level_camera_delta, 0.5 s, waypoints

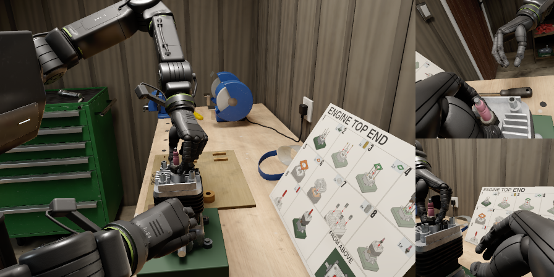R -74 287 400, -4 63 78, 87 -36 34, 11, tips 13 27 105, 18 51 105, 3 51 105, -10 52 102, -23 53 92. L -70 264 544, -26 94 -23, -62 3 79, 8, tips 13 -25 104, 14 -53 105, 6 -37 54, -8 -35 48, -18 -33 44. Base. Camera 462, -1 35 94, 100 4 0

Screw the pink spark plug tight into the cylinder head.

R501501499i500501500m500500500r500500500l500500500 L502500500500600501492t502483495i502516494m500499499r500500500l500500500 B500500500
